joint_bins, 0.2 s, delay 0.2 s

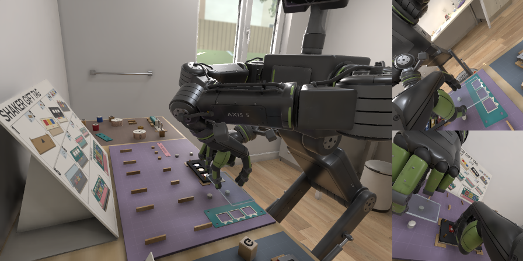R joints 88 -2 -114 119 -145 113 -42, 394 34 33, 38 -3 -93, 90 -24 37, 0, tips 21 44 80, 18 48 124, 6 44 74, -10 40 66, -23 38 59. L joints 90 33 -96 86 122 -105 -126, 403 164 64, -2 -4 -100, 100 -1 -2, 43, tips 15 -19 124, 23 -75 125, 7 -78 125, -10 -43 56, -22 -41 51. Torso joints 337. Base. Camera 683 568 345, -40 -86 -31, -91 40 5

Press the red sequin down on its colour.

129 127 127 128 130 127 129 0 128 128 128 128 128 128 128 128 128 128 128 128 128 128 128 129 128 128 128 129 127 129 76 128 128 128 128 128 128 128 128 128 128 128 128 128 128 128 125 128 128 128
